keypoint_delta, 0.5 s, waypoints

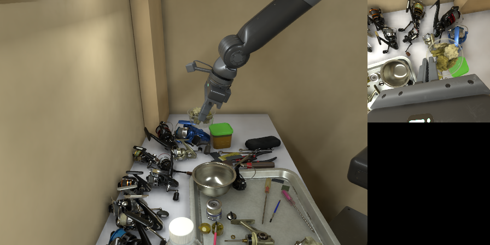R 40 363 813, -39 91 17, 5 -17 98, 4. Camera 1295, -2 43 90, 100 5 0

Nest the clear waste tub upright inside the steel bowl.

R536555329498499483488500474
